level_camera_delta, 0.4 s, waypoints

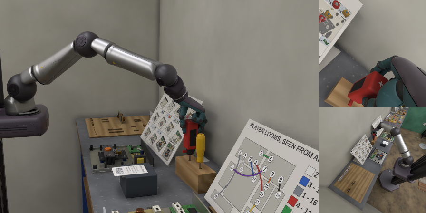R 121 357 1270, -1 100 0, 92 1 39, 36, tips 15 20 124, 23 71 125, 6 71 125, -10 40 59, -21 40 53. Base. Camera 1368, 0 21 98, 100 -1 0

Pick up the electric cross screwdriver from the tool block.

R500458499500500500486t503532490i498482495m500485495r499501498l500501499
